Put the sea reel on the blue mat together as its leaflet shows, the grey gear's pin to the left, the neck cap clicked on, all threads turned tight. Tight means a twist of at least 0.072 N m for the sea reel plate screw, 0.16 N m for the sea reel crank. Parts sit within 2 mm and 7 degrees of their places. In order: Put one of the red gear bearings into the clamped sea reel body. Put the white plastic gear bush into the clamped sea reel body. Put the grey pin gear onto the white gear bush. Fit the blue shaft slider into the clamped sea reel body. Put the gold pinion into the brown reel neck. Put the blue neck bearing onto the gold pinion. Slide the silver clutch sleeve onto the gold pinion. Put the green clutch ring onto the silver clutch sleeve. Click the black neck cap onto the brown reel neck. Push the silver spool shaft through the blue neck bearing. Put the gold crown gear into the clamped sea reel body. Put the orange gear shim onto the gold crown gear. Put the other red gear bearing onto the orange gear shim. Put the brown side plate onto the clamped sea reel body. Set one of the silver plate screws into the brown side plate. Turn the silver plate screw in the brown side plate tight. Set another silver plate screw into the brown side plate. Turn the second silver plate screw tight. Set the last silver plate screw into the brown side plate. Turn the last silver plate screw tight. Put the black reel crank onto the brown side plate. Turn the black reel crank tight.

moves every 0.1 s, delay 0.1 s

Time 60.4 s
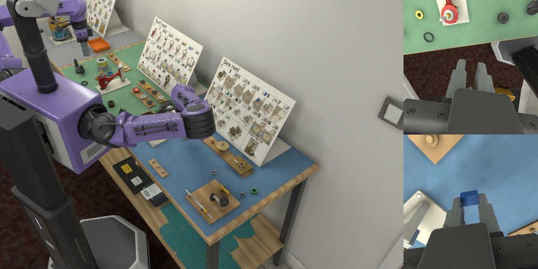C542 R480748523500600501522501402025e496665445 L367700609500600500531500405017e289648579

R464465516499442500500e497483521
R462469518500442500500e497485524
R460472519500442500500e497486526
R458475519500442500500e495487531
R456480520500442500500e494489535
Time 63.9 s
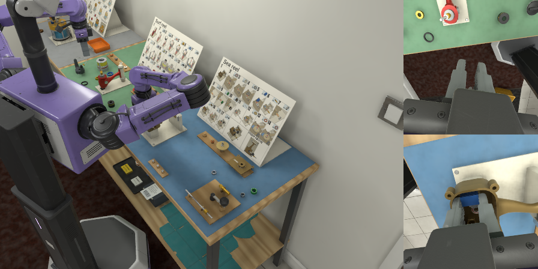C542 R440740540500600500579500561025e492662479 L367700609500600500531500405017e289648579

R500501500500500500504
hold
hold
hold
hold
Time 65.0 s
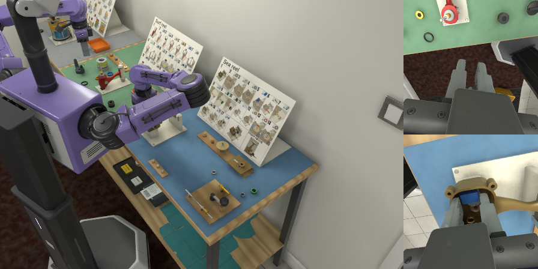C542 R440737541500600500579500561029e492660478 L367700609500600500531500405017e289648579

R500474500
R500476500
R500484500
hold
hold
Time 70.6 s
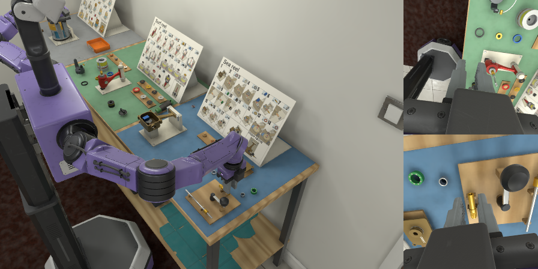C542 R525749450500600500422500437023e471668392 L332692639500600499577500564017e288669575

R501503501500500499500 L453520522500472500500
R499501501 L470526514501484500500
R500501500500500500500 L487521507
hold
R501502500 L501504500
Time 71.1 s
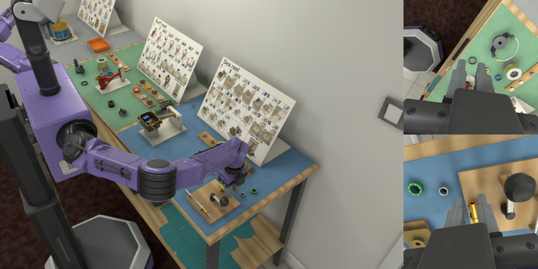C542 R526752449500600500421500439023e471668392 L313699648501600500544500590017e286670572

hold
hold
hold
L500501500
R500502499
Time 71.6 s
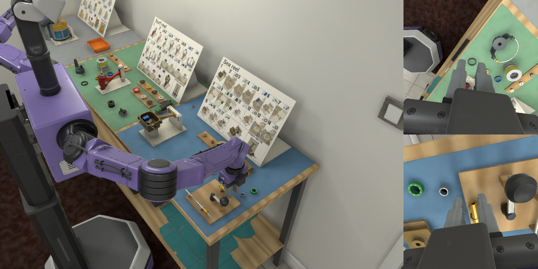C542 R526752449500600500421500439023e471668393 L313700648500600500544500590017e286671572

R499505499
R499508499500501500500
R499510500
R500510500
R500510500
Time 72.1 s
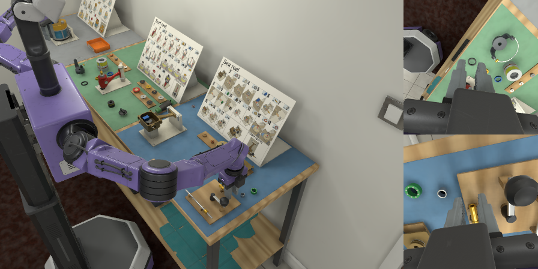C542 R525754449500600500420500439023e472669393 L313700648500600500545500590017e286671572

R500508500
R500506500
R500504500
hold
hold
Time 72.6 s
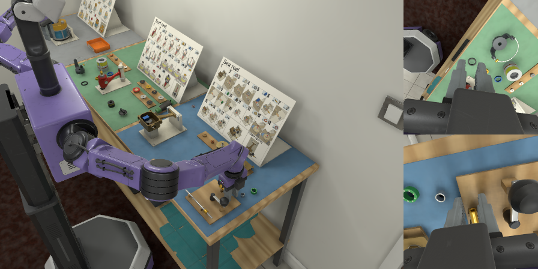C542 R526757449500600500420500439023e472669394 L313700648500600500545500590017e286671572

R500501500500500500477
hold
hold
hold
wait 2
R498491501
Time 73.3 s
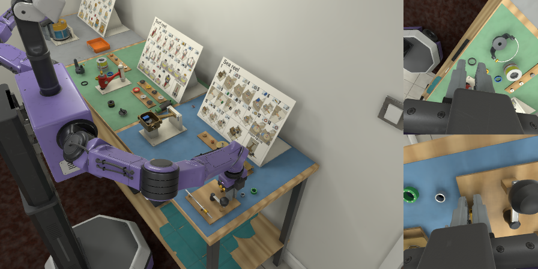C542 R526757449500600500420500439010e472669394 L313700648500600500545500590017e286671572

R494481505
R482474517e495492495
R469475529e497490499
R458481540e500486506
R452488546e503483513
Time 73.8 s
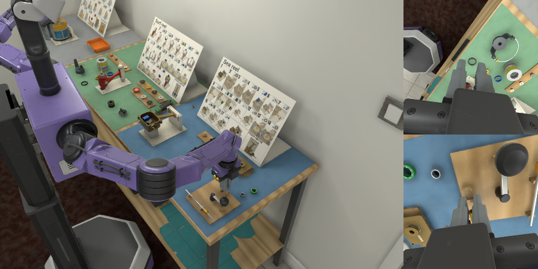C542 R518748456501600500420501439010e471667392 L313700648500600500545500590017e286671572

R449493548e506482519
R448495549e508480525
R448495549e509479531
R447496549e509478537
R447496549e508479542
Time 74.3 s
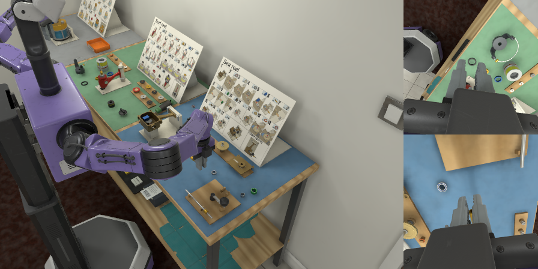C542 R496744477501600499420500439010e473658402 L313700648500600500545500590017e286671572

R447496550e504473549
R447496550e495461561
R447496551e483452571
R448497550e471450576
R451497550e463457574
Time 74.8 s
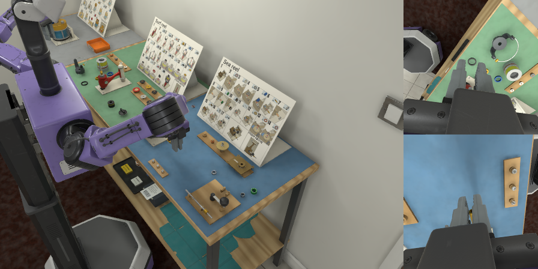C542 R470742502501600499420500439010e471639433 L313700648500600500545500590017e286671572

R460498543501500501500e462468563
R470500535e467479547
R484501521e479489526
R493501510
hold
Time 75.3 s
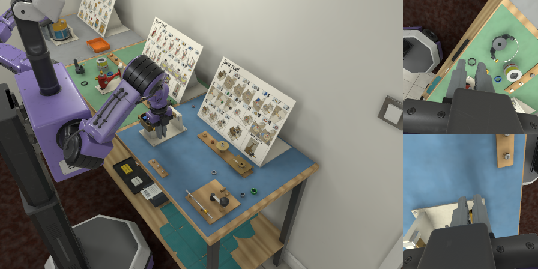C542 R458741515500600499420500440010e459631453 L313700648500600500545500590017e286671572

hold
hold
hold
R499501502
R498501503500501500500e493496504
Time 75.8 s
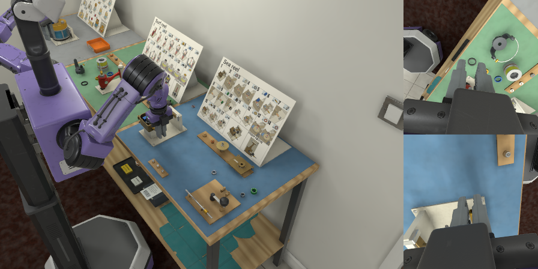C542 R457741515500600500420500439010e459630453 L313700648500600500545500590017e286671572

R496501504e490494507
R496501505e489494508
R496501505e490495507
R496501505e491496507
R496501505e491496506
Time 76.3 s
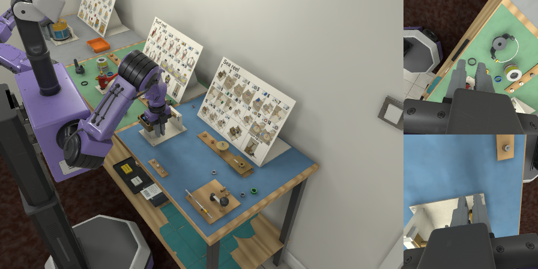C542 R456741517500600500420500440010e455629457 L313700648500600500545500590017e286671572

R496501505e491496506
R496501505e491496506
R497500504e491496505
R498501503e492496504
R498501502e492497503
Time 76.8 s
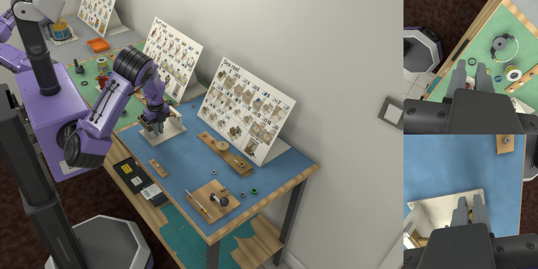C542 R454741520500600500420500440010e451627461 L313700648500600500545500590017e286671572

hold
hold
hold
hold
R499501501500500500512
hold
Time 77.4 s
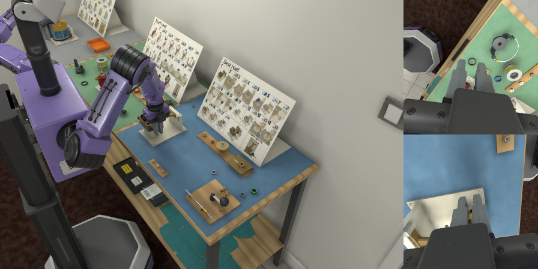C542 R454741520500600500420500440018e449627462 L313700648500600500545500590017e286671572

hold
hold
R501501499
hold
hold
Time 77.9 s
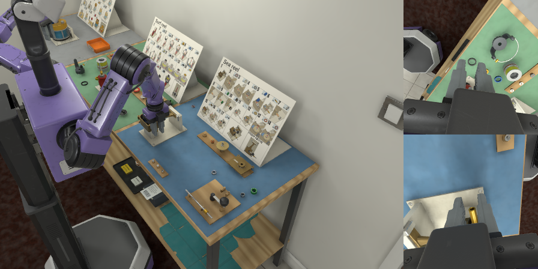C542 R454741520500600500420500440022e449627462 L313700648500600500545500590017e286671572

hold
R501489499
R504477498499497499503
R515469490498490498500
R529472481496482496500e508492470
R545482471494474494500e515498467
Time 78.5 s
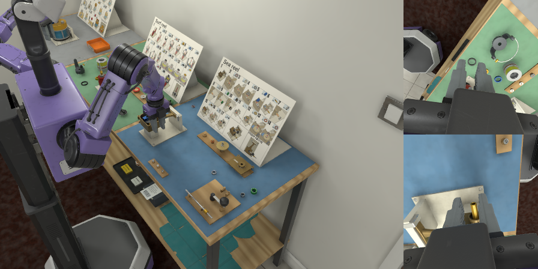C542 R456735519501600499422500437025e448624457 L313700648500600500545500590017e286671572

R556493465493468491505e518502468
R561503462493464490500e519506469
R562509461494463489503e519507468
R561516461495463488500e519510467
R559521462496463487500e519513465
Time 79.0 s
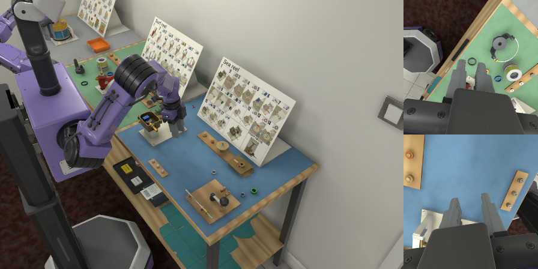C542 R479731504515599494461501408033e457626443 L313700648500600500545500590017e286671572

R558526463498463487500e520517462
R556530464500463487500e521521460
R553537466501464487500e522526460
R545543470502467488500e522531464
R531544479502476492500e519530477
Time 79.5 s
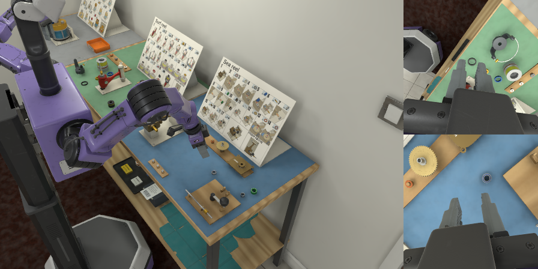C542 R507744486536593508522500402033e469637423 L313700648500600500545500590017e286671572

R517539489502486495500e516525490
R506526496e510515498
Re504507500
R500504500
hold
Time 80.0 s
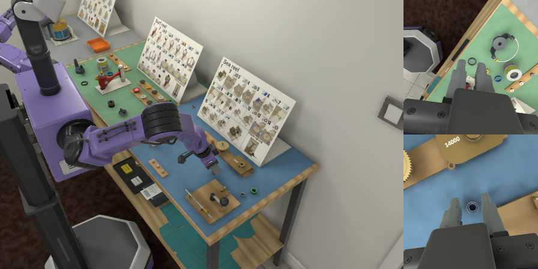C542 R513756482539591516538500408033e473644420 L313700648500600500545500590017e286671572

hold
R500504500
R500507500
R500509500
R500508500
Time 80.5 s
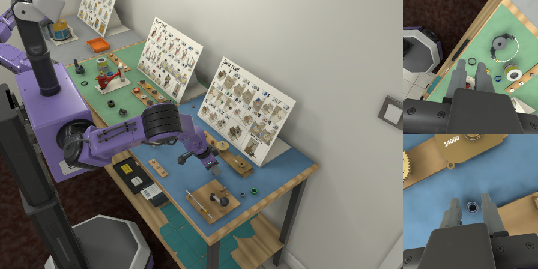C542 R513757482539591516538500408033e473645420 L313700648500600500545500590017e286671572

R500507500
hold
R500503500
hold
R500501500500500500467
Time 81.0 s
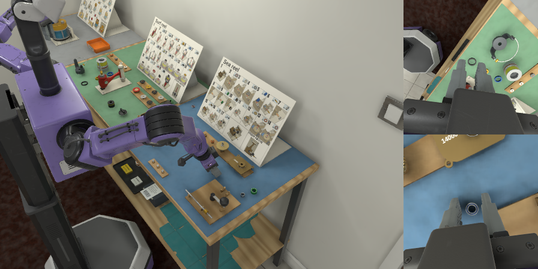C542 R513759482539591516538500408033e475647421 L313700648500600500545500590017e286671572

R500501500
hold
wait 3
R497492502499501501500
R493483504498504504500e491485501
R484478509496511512500e491484506
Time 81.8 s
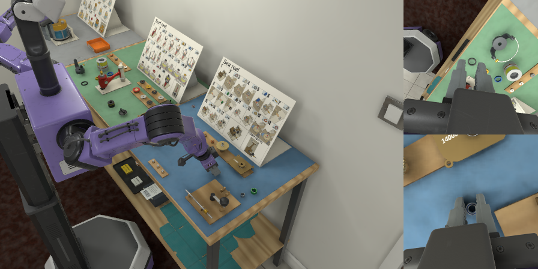C542 R513758482539591516538500408019e474646421 L313700648500600500545500590017e286671572

R473479514494518521500e495489511
R463483520493524530500e501498516
R455487525495529537500e507507516
R450491527498532542500e511516511
R448492528502534543500e513522504
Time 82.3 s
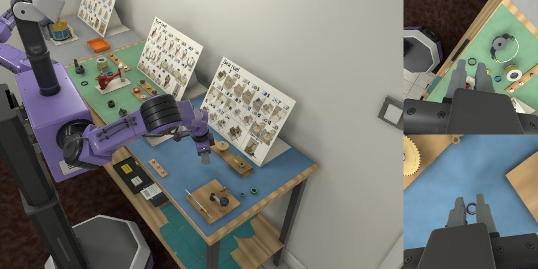C542 R499749490504600501505501400019e474644428 L313700648500600500545500590017e286671572

R448493528507534543500e514527492
R448493528511534542500e513530480
R449493528516534541500e512535468
R449494529520534539500e508539457
R450494530524534536500e505547453
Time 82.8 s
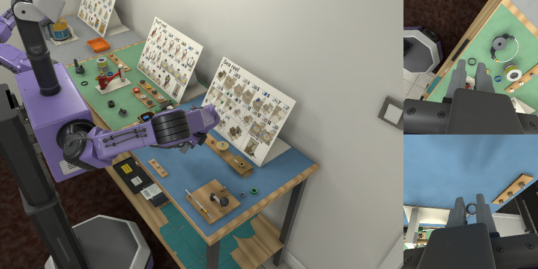C542 R476745503449582527454501411019e479658419 L313700648500600500545500590017e286671572

R452495531526533533500e500552450
R459495529522528525500e498548462
R469498526515519516500
R480499519508510507500
hold
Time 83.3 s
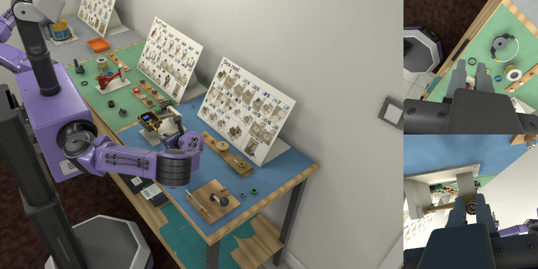C542 R457743516444544570422500438019e480675407 L313700648500600500545500590017e286671572

hold
hold
hold
hold
R499501501
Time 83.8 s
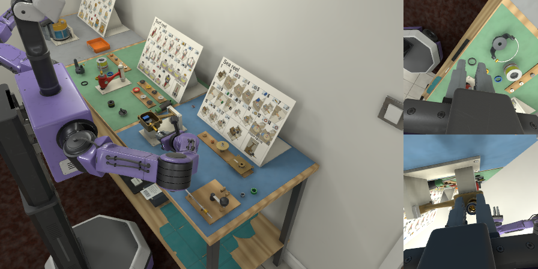C542 R456743518445542572421500439019e480676407 L313700648500600500545500590017e286671572

R498501502501500501500
R496501504
R496502505
R496501505
R497501504
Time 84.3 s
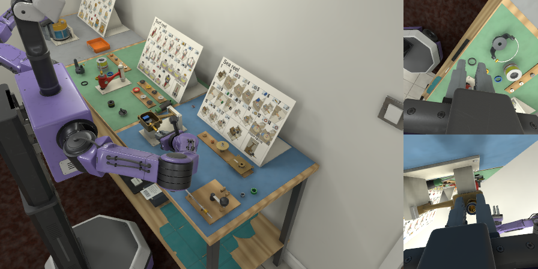C542 R454743519445541572421500439019e480677408 L313700648500600500545500590017e286671572

R497501504
R498501503
R498501503
R498501503
R496501505
